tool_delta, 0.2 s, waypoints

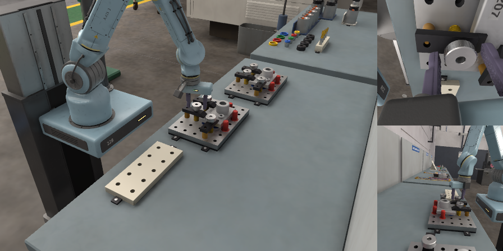R 8 574 998, 0 100 0, 97 0 -24, 48. Base. Camera 667, 0 56 83, 100 0 0

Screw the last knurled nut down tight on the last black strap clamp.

R482510500500500396500 B500499500
